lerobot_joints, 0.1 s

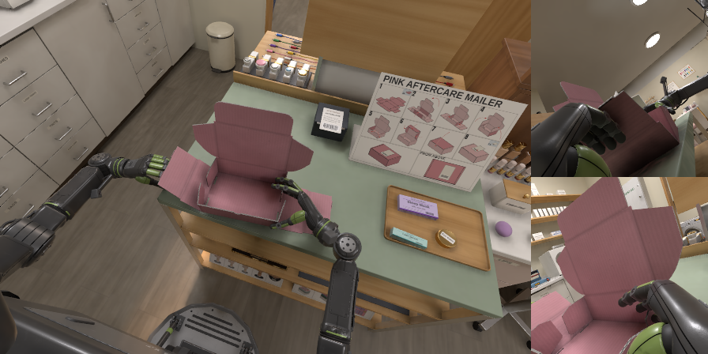R joints 13 22 -5 87 101 -60 -16, 487 -119 924, -11 92 -38, 92 24 31, 96, tips 15 -14 122, 21 100 125, 4 124 121, -8 107 121, -28 96 106. L joints 24 33 -16 55 135 -90 -103, 466 214 888, 13 -86 -50, -8 49 -87, 46, tips 15 -17 125, 21 -77 126, 4 -77 125, -13 -79 122, -28 -80 109. Torso joints 456. Base. Camera 146 -167 1580, 54 13 -83, 32 -95 5
{"right_j1.pos": 12.7, "right_j2.pos": 22.3, "right_j3.pos": -5.1, "right_j4.pos": 86.9, "right_j5.pos": 100.7, "right_j6.pos": -60.1, "right_j7.pos": -15.9, "right_grip.pos": 100, "right_thumb_x.pos": 14.8, "right_thumb_y.pos": -14.2, "right_thumb_z.pos": 121.9, "right_index_x.pos": 20.8, "right_index_y.pos": 99.9, "right_index_z.pos": 125.5, "right_middle_x.pos": 4.4, "right_middle_y.pos": 123.9, "right_middle_z.pos": 121.5, "right_ring_x.pos": -8.3, "right_ring_y.pos": 106.9, "right_ring_z.pos": 121.0, "right_little_x.pos": -27.9, "right_little_y.pos": 95.9, "right_little_z.pos": 106.5, "left_j1.pos": 24.3, "left_j2.pos": 33.1, "left_j3.pos": -16.3, "left_j4.pos": 55.2, "left_j5.pos": 135.0, "left_j6.pos": -89.9, "left_j7.pos": -103.0, "left_grip.pos": 48, "left_thumb_x.pos": 15.1, "left_thumb_y.pos": -16.5, "left_thumb_z.pos": 124.6, "left_index_x.pos": 21.0, "left_index_y.pos": -77.5, "left_index_z.pos": 125.6, "left_middle_x.pos": 4.3, "left_middle_y.pos": -77.2, "left_middle_z.pos": 125.3, "left_ring_x.pos": -12.6, "left_ring_y.pos": -78.6, "left_ring_z.pos": 121.7, "left_little_x.pos": -27.7, "left_little_y.pos": -80.5, "left_little_z.pos": 109.0, "t1.pos": 455.7, "forward.pos": 0.0, "left.pos": 0.0, "turn_left.pos": 0.0}

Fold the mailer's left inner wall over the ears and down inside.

{"right_j1.pos": 12.8, "right_j2.pos": 22.4, "right_j3.pos": -5.2, "right_j4.pos": 86.7, "right_j5.pos": 100.6, "right_j6.pos": -60.1, "right_j7.pos": -15.6, "right_grip.pos": 100, "right_thumb_x.pos": 14.9, "right_thumb_y.pos": -13.7, "right_thumb_z.pos": 122.0, "right_index_x.pos": 20.7, "right_index_y.pos": 100.0, "right_index_z.pos": 125.5, "right_middle_x.pos": 4.3, "right_middle_y.pos": 124.5, "right_middle_z.pos": 121.1, "right_ring_x.pos": -10.7, "right_ring_y.pos": 106.8, "right_ring_z.pos": 121.2, "right_little_x.pos": -27.6, "right_little_y.pos": 95.7, "right_little_z.pos": 106.5, "left_j1.pos": 24.1, "left_j2.pos": 33.3, "left_j3.pos": -16.3, "left_j4.pos": 55.6, "left_j5.pos": 135.0, "left_j6.pos": -89.8, "left_j7.pos": -102.8, "left_grip.pos": 49, "left_thumb_x.pos": 14.9, "left_thumb_y.pos": -15.4, "left_thumb_z.pos": 124.7, "left_index_x.pos": 21.0, "left_index_y.pos": -78.3, "left_index_z.pos": 125.6, "left_middle_x.pos": 4.3, "left_middle_y.pos": -77.1, "left_middle_z.pos": 125.3, "left_ring_x.pos": -12.7, "left_ring_y.pos": -78.6, "left_ring_z.pos": 121.1, "left_little_x.pos": -27.6, "left_little_y.pos": -80.5, "left_little_z.pos": 109.0, "t1.pos": 455.6, "forward.pos": -0.1, "left.pos": -0.1, "turn_left.pos": 0.0}
